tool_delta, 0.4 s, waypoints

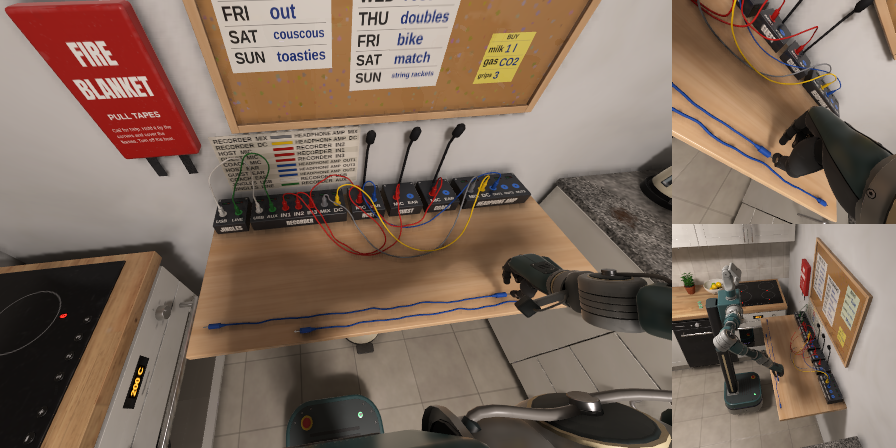R 413 548 244, 18 98 3, -13 -1 99, 6, tips 15 32 124, 15 62 125, 6 43 74, -10 40 66, -22 39 59. Base. Head -7 52. Camera 1528, 0 78 62, 100 0 0

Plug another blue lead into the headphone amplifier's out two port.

R511500531501500503500t500500500i500501500m500500500r500500500l501500499
